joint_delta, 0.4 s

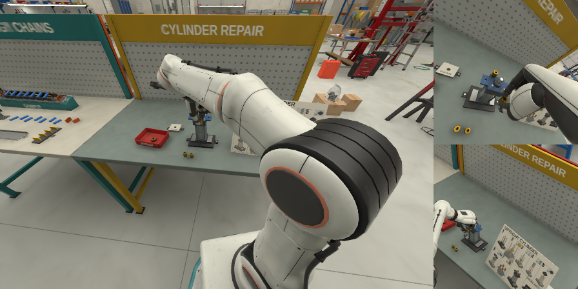R joints -25 0 96 -59 76 48, 609 131 201, 5 -3 -100, 84 -55 6, 3, tips 21 49 176, 23 83 177, 9 63 93, -14 58 82, -31 58 74. Torso joints 378. Base. Camera 22 144 589, 72 -11 -69, -16 -99 0

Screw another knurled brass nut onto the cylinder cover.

R516593334435652477497t502517494i502485495m500501496r500502498l500501498 B500500500
